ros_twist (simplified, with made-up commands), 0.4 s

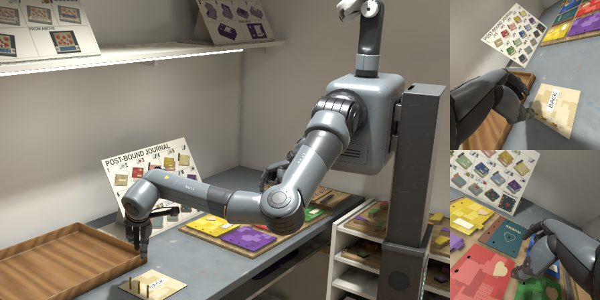R 411 -273 108, 5 20 -98, 96 -27 0, 46, tips 17 4 124, 27 88 125, 6 44 75, -13 40 67. L 523 409 133, 3 -4 -100, -66 75 -5, 29, tips 17 -24 124, 26 -70 125, 6 -70 125, -13 -40 67. Base. Camera -268 1542 806, 42 -87 -27, -90 -44 3

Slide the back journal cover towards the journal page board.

right_twist: {linear: {x: -0.131, y: -0.026, z: -0.065}, angular: {x: 0.12, y: -0.02, z: -0.15}}
right_gripper: {position: 0.046}
right_thumb: {thumb_x: 0.000, thumb_y: 0.000, thumb_z: 0.000}
right_index: {index_x: 0.000, index_y: 0.000, index_z: 0.000}
right_middle: {middle_x: 0.000, middle_y: 0.000, middle_z: 0.000}
right_ring: {ring_x: 0.000, ring_y: 0.000, ring_z: 0.000}
left_twist: {linear: {x: -0.002, y: 0.038, z: -0.112}, angular: {x: 0.01, y: 0.00, z: -0.27}}
left_gripper: {position: 0.030}
left_thumb: {thumb_x: 0.000, thumb_y: 0.000, thumb_z: 0.000}
left_index: {index_x: 0.000, index_y: 0.000, index_z: 0.000}
left_middle: {middle_x: 0.000, middle_y: 0.000, middle_z: 0.000}
left_ring: {ring_x: 0.000, ring_y: 0.000, ring_z: 0.000}
cmd_vel: {linear: {x: 0.000, y: 0.000}, angular: {z: 0.000}}
